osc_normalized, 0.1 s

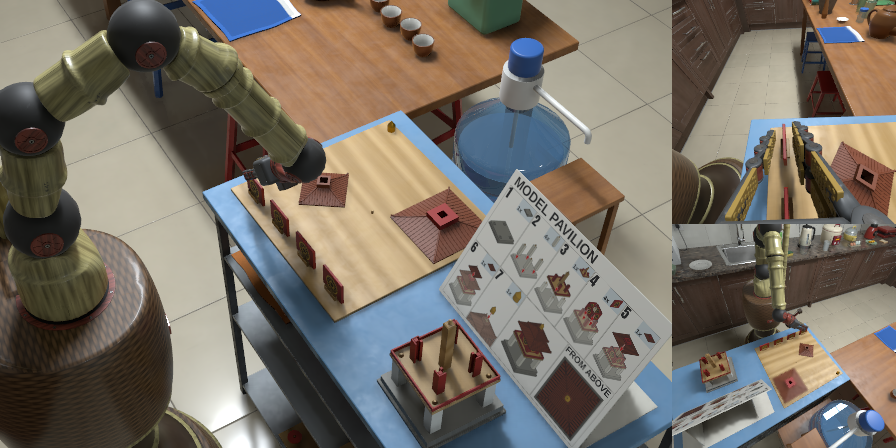R 476 152 99, -9 72 -69, 99 12 -1, 27. Camera 22 -1242 1507, 28 62 -73, 91 -42 -1

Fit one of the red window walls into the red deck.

[-0.001, 0.031, -0.051, 0.000, 0.000, 0.000, 0.60]
